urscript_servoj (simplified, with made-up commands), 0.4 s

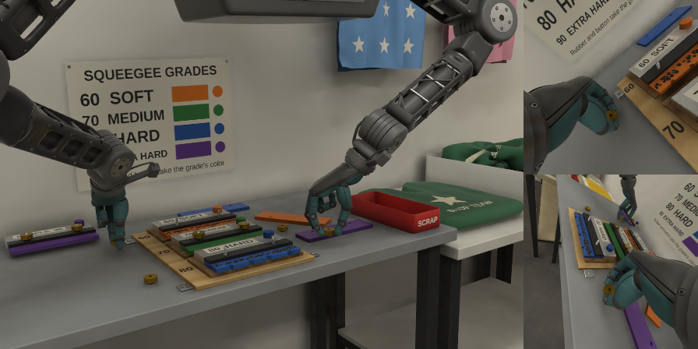R joints -35 61 -64 124 -53 -35 67, 34 -148 890, 0 0 -100, 70 71 0, 17, tips 15 31 124, 24 63 125, 7 62 125, -11 43 56. L joints -17 52 -45 117 -14 -43 61, 289 202 879, 0 0 -100, -97 24 0, 18, tips 15 -31 124, 23 -63 125, 6 -63 125, -10 -43 56. Torso joints 575. Base. Camera -773 578 1236, 80 -56 -21, -58 -82 -3
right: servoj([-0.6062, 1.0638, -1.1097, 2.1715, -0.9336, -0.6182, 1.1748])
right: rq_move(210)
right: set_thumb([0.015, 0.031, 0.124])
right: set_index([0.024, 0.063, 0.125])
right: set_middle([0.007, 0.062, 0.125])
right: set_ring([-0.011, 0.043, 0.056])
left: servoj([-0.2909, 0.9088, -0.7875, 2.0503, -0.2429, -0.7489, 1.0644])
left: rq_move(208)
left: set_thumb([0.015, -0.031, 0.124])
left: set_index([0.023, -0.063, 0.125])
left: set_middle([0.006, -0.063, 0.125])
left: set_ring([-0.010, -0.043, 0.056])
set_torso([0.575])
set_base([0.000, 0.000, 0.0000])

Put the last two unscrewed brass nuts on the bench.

right: servoj([-0.5897, 1.0104, -1.1006, 2.0816, -0.9578, -0.5743, 1.1995])
right: rq_move(250)
right: set_thumb([0.015, 0.038, 0.122])
right: set_index([0.023, 0.059, 0.124])
right: set_middle([0.007, 0.060, 0.124])
left: servoj([-0.2843, 0.8782, -0.7952, 1.9971, -0.2585, -0.7193, 1.0606])
left: rq_move(247)
left: set_thumb([0.016, -0.037, 0.123])
left: set_index([0.023, -0.060, 0.124])
left: set_middle([0.006, -0.060, 0.123])
set_base([0.000, 0.000, -0.0001])
